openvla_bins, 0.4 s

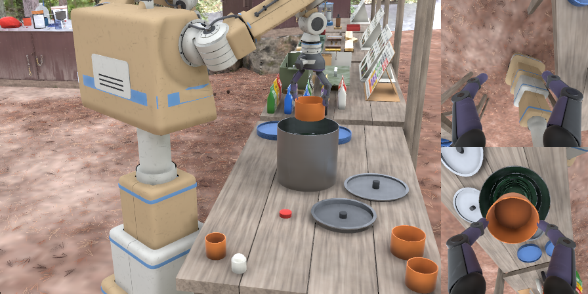R 280 -151 1600, 3 93 36, -78 -21 59, 87, tips 0 -55 146, 0 49 147. L -107 -250 1954, 3 93 36, 89 14 -44, 99, tips 0 58 146, 0 -57 147. Base. Camera 722, -3 -93 -36

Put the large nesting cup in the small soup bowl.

126 154 139 128 128 128 147 128 128 128 128 128 128 128 128 128 128 128 128 200 128 128 128 128 128 128 128 128 128
